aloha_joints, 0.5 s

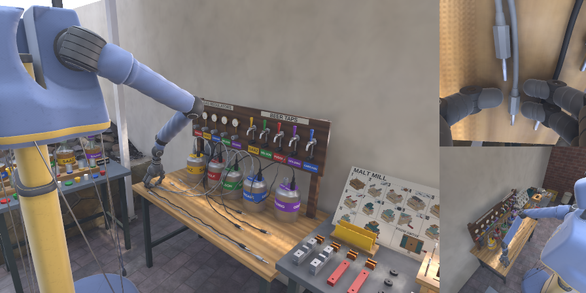R joints 65 -2 -123 79 -43 -13 -20, 528 233 7, -7 20 -98, -99 -16 4, 22, tips 0 -23 158, 15 21 160, -15 21 160. Torso joints 938. Base. Camera -210 -1355 845, 61 73 -31, 77 -63 2
[1.126, -0.029, -2.151, 1.374, -0.746, -0.235, -0.355, 0.14, 0.000, -0.023, 0.158, 0.015, 0.021, 0.160, -0.015, 0.021, 0.160, 0.938, 0.000, 0.000, 0.000]

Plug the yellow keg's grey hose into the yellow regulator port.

[1.126, -0.029, -2.151, 1.374, -0.745, -0.237, -0.355, 0.05, 0.000, -0.016, 0.158, 0.015, 0.013, 0.160, -0.015, 0.013, 0.160, 0.938, 0.000, 0.000, 0.000]
